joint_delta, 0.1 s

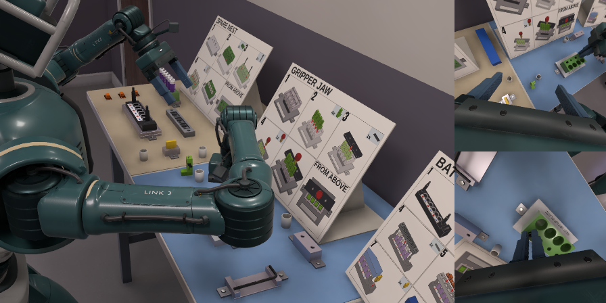R joints 91 31 -88 102 -89 92 -165, 443 -96 64, 0 0 -100, -83 55 0, 8. L joints 66 68 -34 124 -87 86 13, 429 232 219, 47 -40 -79, -65 -76 0, 110. Torso joints 362. Base. Camera 39 -939 692, 36 81 -46, 92 -40 3

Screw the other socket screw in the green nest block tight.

R500500500500500500510492
